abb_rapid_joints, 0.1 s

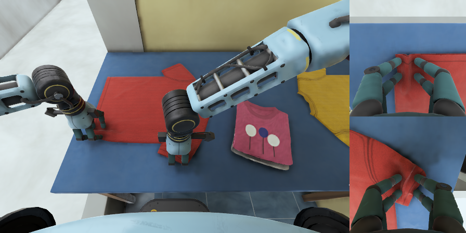R joints 119 12 -120 124 104 -56 -79, 297 -10 16, 0 0 -100, -100 1 0, 24, tips 19 -20 131, 19 20 131, -19 20 131, -19 -21 131. L joints 113 74 -123 128 -92 77 53, 373 275 16, 0 0 -100, 100 0 0, 24, tips 19 20 131, 19 -20 131, -19 -20 131, -19 22 131. Torso joints 591. Base. Head 0 56. Camera 123 1 479, 56 0 -83, 0 -100 0
T_ROB_R: MoveAbsJ [119.3,11.6,-119.8,124.3,103.7,-56.2,-78.9], vmax, fine, tool0;
T_ROB_R: g_MoveTo 23.7;
T_ROB_R: Set_thumb [18.6,-19.5,131.2];
T_ROB_R: Set_index [18.6,20.4,130.9];
T_ROB_R: Set_middle [-18.6,19.7,131.0];
T_ROB_R: Set_ring [-18.6,-20.6,130.9];
T_ROB_L: MoveAbsJ [113.3,73.6,-123.4,128.0,-92.0,77.4,52.5], vmax, fine, tool0;
T_ROB_L: g_MoveTo 24.5;
T_ROB_L: Set_thumb [18.6,20.4,131.1];
T_ROB_L: Set_index [18.6,-20.3,131.1];
T_ROB_L: Set_middle [-18.6,-20.2,131.2];
T_ROB_L: Set_ring [-18.6,21.6,130.8];
Set_torso [590.9];
Set_base [0.0,0.0,0.0];
Set_head [0.0,56.1];

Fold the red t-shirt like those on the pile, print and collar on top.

T_ROB_R: MoveAbsJ [118.9,11.7,-120.1,123.8,103.7,-56.1,-79.5], vmax, fine, tool0;
T_ROB_R: g_MoveTo 14.6;
T_ROB_R: Set_thumb [18.6,-14.5,131.2];
T_ROB_R: Set_index [18.6,15.4,130.9];
T_ROB_R: Set_middle [-18.6,14.7,131.0];
T_ROB_R: Set_ring [-18.6,-15.6,130.9];
T_ROB_L: MoveAbsJ [112.9,73.0,-123.5,127.2,-91.7,77.0,52.3], vmax, fine, tool0;
T_ROB_L: g_MoveTo 15.5;
T_ROB_L: Set_thumb [18.6,15.4,131.1];
T_ROB_L: Set_index [18.6,-15.3,131.1];
T_ROB_L: Set_middle [-18.6,-15.2,131.2];
T_ROB_L: Set_ring [-18.6,18.5,130.8];
Set_base [-0.2,0.0,0.0];
